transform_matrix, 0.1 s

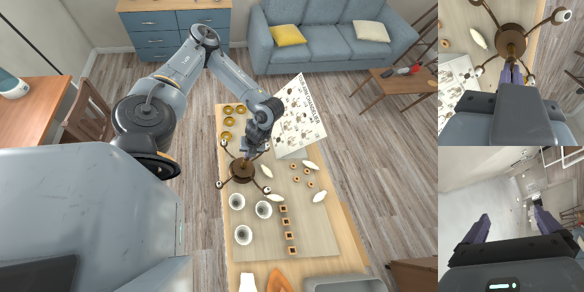R 579 -395 1482, 98 -5 18, 18 24 -95, 94. L 322 345 1045, 0 0 -100, -98 20 0, 8. Base. Head 85 63. Camera 165 62 1723, 4 44 -89, 100 -9 0
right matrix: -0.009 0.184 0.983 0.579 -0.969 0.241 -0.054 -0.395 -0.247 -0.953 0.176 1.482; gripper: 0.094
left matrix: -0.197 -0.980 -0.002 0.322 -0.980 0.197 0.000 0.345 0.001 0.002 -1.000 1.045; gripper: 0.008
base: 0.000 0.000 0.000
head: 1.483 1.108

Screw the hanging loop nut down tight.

right matrix: -0.009 0.184 0.983 0.579 -0.969 0.241 -0.054 -0.395 -0.247 -0.953 0.177 1.482
left matrix: -0.619 -0.785 -0.002 0.322 -0.785 0.619 0.001 0.345 0.001 0.002 -1.000 1.044; gripper: 0.000
head: 1.481 1.108
